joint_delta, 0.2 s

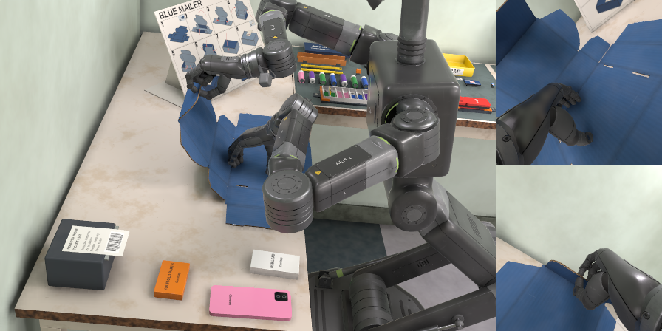R joints 112 12 -92 110 34 -95 96, 544 45 1020, 54 0 -84, 84 0 54, 0, tips 18 41 106, 19 55 108, 6 44 66, -9 40 58, -21 40 53. L joints 83 37 -82 136 45 -86 72, 386 46 837, 0 -1 -100, -91 41 -1, 69, tips 14 -3 124, 20 -87 125, 4 -89 125, -13 -89 122, -28 -91 109. Torso joints 192. Base. Camera 407 1360 1694, 0 -84 -55, -99 -5 9

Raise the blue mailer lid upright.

R505496502520490476508500t501509494i501490494m500500498r500501499l500501499 L487500484493487504498485t501492500i500501501m500502501r500499500l500499500 T499 B500500500
